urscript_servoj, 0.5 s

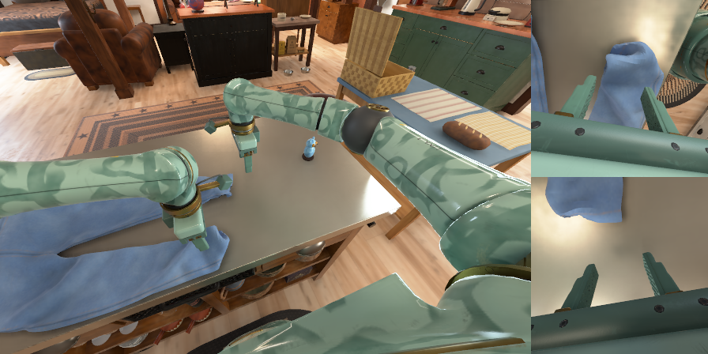R joints 82 19 -80 69 112 -110 -6, 566 -120 981, 0 1 -100, 100 -1 0, 61. L joints 94 22 -101 114 113 -96 31, 371 46 979, 0 0 -100, -100 1 0, 62. Torso joints 369. Base. Head -20 49. Camera 129 -28 1409, 62 -23 -75, -34 -94 0
servoj([1.4394, 0.3368, -1.3891, 1.1986, 1.9625, -1.9213, -0.1007]) # right
rq_move(113) # right
servoj([1.6369, 0.3832, -1.7621, 1.9836, 1.9694, -1.6682, 0.5401]) # left
rq_move(112) # left
set_torso([0.369])
set_base([0.000, 0.000, 0.0000])
set_head([-0.3522, 0.8505])

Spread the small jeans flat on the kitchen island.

servoj([1.4389, 0.1024, -1.3918, 0.9520, 1.9094, -1.8830, -0.1297]) # right
rq_move(122) # right
servoj([1.6236, 0.4748, -1.7955, 2.1102, 1.9097, -1.6581, 0.5697]) # left
rq_move(123) # left
set_base([0.000, 0.000, -0.0001])
set_head([-0.3533, 0.8478])
